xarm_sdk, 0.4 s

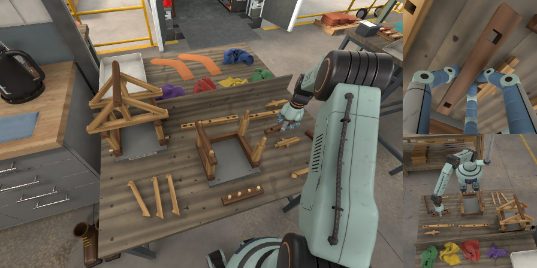R 469 -362 834, 0 0 -100, -99 -12 0, 21, tips 0 -25 147, 10 11 143, -11 11 143. Base. Head -17 53. Camera 43 188 1526, 58 -18 -80, -30 -96 0
arm.set_servo_cartesian([469.5, -362.3, 833.6, -179.7, 0.0, -83.0])
arm.set_gripper_position(126)
arm.move_thumb(0.0, -25.3, 146.7)
arm.move_index(10.3, 11.0, 142.9)
arm.move_middle(-10.8, 10.9, 142.7)
base.move(0.0, 0.0, 0.0)
head.move(-17.2, 52.7)

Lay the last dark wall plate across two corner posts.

arm.set_servo_cartesian([443.2, -340.7, 928.7, -179.4, 0.7, -63.2])
arm.set_gripper_position(38)
arm.move_thumb(0.0, -5.4, 138.3)
arm.move_index(10.4, -4.1, 138.9)
arm.move_middle(-10.8, -4.2, 138.7)
base.move(-0.1, 0.2, 0.0)
